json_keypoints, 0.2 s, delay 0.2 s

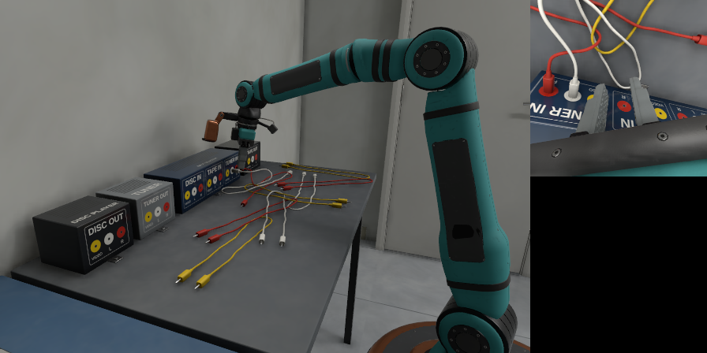R 717 -307 892, 16 6 -99, -39 92 -1, 28. Camera 361 769 1198, 24 -93 -29, -97 -25 1
{"arm": {"points": [698.4, -314.2, 1010.3, 726.6, -329.1, 892.2, 707.9, -285.2, 891.8]}}

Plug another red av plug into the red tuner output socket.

{"arm": {"points": [670.6, -245.0, 1007.9, 702.7, -223.9, 891.7, 657.3, -209.3, 891.6]}}
